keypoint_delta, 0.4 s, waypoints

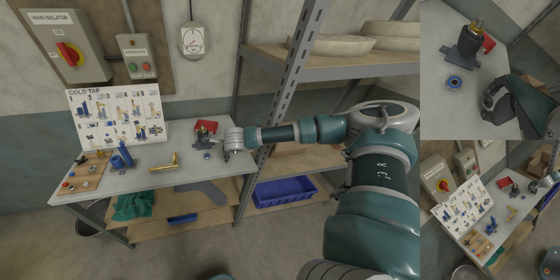R 78 503 447, 0 100 -1, 13 1 99, 40, tips 15 20 125, 24 74 126, 7 76 125, -10 41 58, -22 41 52. Camera 525, 0 67 74, 100 0 0

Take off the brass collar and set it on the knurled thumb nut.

R444373548499500494500500506t501497500i499503499m500503500r500499507l501498506
